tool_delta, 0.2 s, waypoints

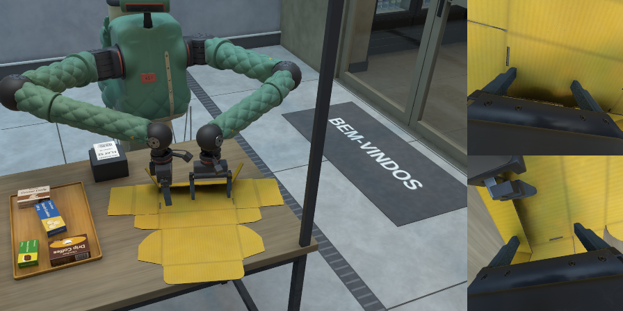R -194 992 1323, 10 99 -3, 11 -4 -99, 110. L -55 1020 1347, 2 99 -15, -99 0 -12, 109. Base. Camera 1036, 1 54 84, 100 -2 0

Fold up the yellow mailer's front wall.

R489467479487498499501 L496500513502499502501 B500500500
